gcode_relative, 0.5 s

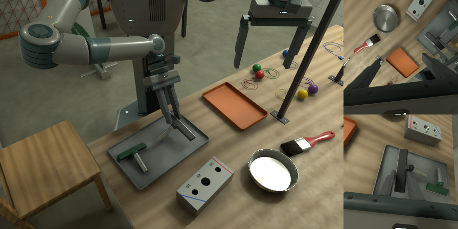R 503 109 62, 57 29 -77, 65 -73 21, 34. L 532 350 321, 0 0 -100, 0 -100 0, 128. Camera 1106 98 721, -69 1 -73, 0 100 1

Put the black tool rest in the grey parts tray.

T1 G91 G1 X0.0 Y0.3 Z-1.3 A-0.3 B-0.1 C0.1 S0.5
T2 G91 G1 X-0.1 Y0.1 Z0.0
